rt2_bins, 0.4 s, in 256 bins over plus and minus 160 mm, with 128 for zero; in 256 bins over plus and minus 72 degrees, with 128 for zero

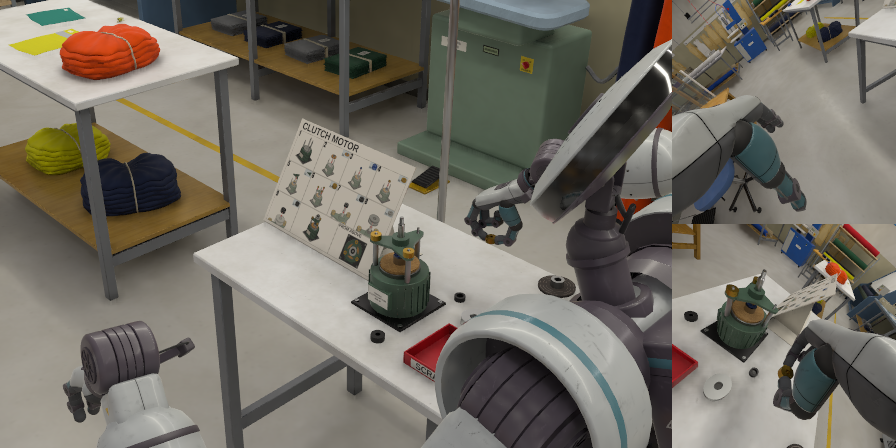R 657 -548 925, -1 -1 -100, 99 12 -1, 7, tips 25 38 133, 27 76 135, 9 55 79. L 634 436 1001, 0 0 -100, -100 0 0, 119, tips 21 13 152, 30 -130 154, 6 -130 154. Base. Camera -319 856 1924, 63 -60 -49, -69 -73 0

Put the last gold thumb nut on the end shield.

0 168 157 182 128 128 142 255 128 128 128 128 128 128 128 128 128 128 128 128 128 128 128 0 128 128 128 128 128 128 128 128 128 128 128 128
